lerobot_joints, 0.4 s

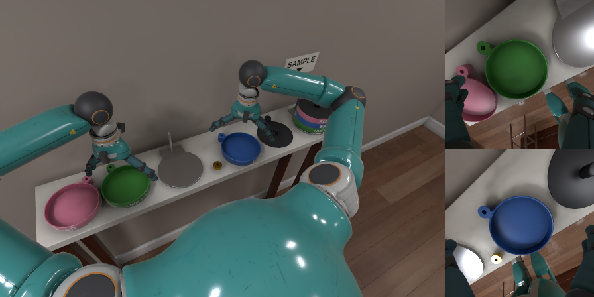R joints 91 80 -42 123 -80 103 10, 428 -242 69, 0 0 -100, -56 -83 0, 126, tips 0 -102 126, 12 102 129, -12 102 129. L joints 112 68 -63 119 -77 97 -46, 430 149 77, -1 0 -100, -56 -83 1, 126, tips 0 89 136, 12 -90 136, -12 -90 136. Torso joints 372. Base. Camera -36 116 651, 56 -35 -75, -47 -88 6
{"right_j1.pos": 91.0, "right_j2.pos": 80.0, "right_j3.pos": -42.4, "right_j4.pos": 122.5, "right_j5.pos": -79.8, "right_j6.pos": 102.8, "right_j7.pos": 10.3, "right_grip.pos": 100, "right_thumb_x.pos": 0.0, "right_thumb_y.pos": -101.9, "right_thumb_z.pos": 125.5, "right_index_x.pos": 11.5, "right_index_y.pos": 101.6, "right_index_z.pos": 129.0, "right_middle_x.pos": -11.5, "right_middle_y.pos": 101.6, "right_middle_z.pos": 129.0, "left_j1.pos": 112.1, "left_j2.pos": 68.5, "left_j3.pos": -63.4, "left_j4.pos": 119.3, "left_j5.pos": -76.7, "left_j6.pos": 96.6, "left_j7.pos": -46.2, "left_grip.pos": 100, "left_thumb_x.pos": 0.0, "left_thumb_y.pos": 89.5, "left_thumb_z.pos": 136.2, "left_index_x.pos": 11.5, "left_index_y.pos": -90.0, "left_index_z.pos": 136.4, "left_middle_x.pos": -11.5, "left_middle_y.pos": -90.0, "left_middle_z.pos": 136.4, "t1.pos": 371.6, "forward.pos": 0.0, "left.pos": 0.0, "turn_left.pos": 0.0}

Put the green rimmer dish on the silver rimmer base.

{"right_j1.pos": 91.1, "right_j2.pos": 80.0, "right_j3.pos": -42.4, "right_j4.pos": 122.5, "right_j5.pos": -79.7, "right_j6.pos": 102.9, "right_j7.pos": 10.3, "right_grip.pos": 100, "right_thumb_x.pos": 0.0, "right_thumb_y.pos": -102.3, "right_thumb_z.pos": 125.0, "right_index_x.pos": 11.5, "right_index_y.pos": 101.9, "right_index_z.pos": 128.2, "right_middle_x.pos": -11.5, "right_middle_y.pos": 101.9, "right_middle_z.pos": 128.2, "left_j1.pos": 111.3, "left_j2.pos": 68.9, "left_j3.pos": -65.3, "left_j4.pos": 117.5, "left_j5.pos": -79.1, "left_j6.pos": 95.2, "left_j7.pos": -54.6, "left_grip.pos": 100, "left_thumb_x.pos": 0.0, "left_thumb_y.pos": 88.1, "left_thumb_z.pos": 137.3, "left_index_x.pos": 11.5, "left_index_y.pos": -86.8, "left_index_z.pos": 138.2, "left_middle_x.pos": -11.5, "left_middle_y.pos": -86.8, "left_middle_z.pos": 138.2, "t1.pos": 370.8, "forward.pos": 0.0, "left.pos": 0.0, "turn_left.pos": 0.0}
